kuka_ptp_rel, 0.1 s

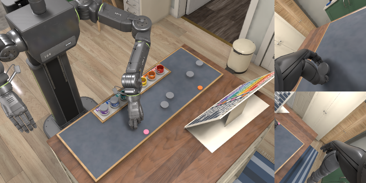R joints -7 120 25 115 101 -61 39, 472 -318 310, 0 0 -100, 100 0 0, 81, tips 13 -10 103, 18 89 104, 3 90 105, -11 90 102, -24 88 86. L joints 81 30 -95 87 64 -47 31, 602 49 35, 0 0 -100, -82 57 0, 37, tips 12 -13 105, 20 -63 105, 5 -63 105, -8 -34 55, -18 -33 50. Torso joints 728. Camera 1142 -370 1106, -48 40 -78, 67 74 -3

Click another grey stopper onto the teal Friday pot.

L: PTP_REL {A1 -0.04, A2 0.05, A3 0.02, A4 0.09, A5 -0.06, A6 -0.02, A7 0.04}
L: GRIP(20.6)
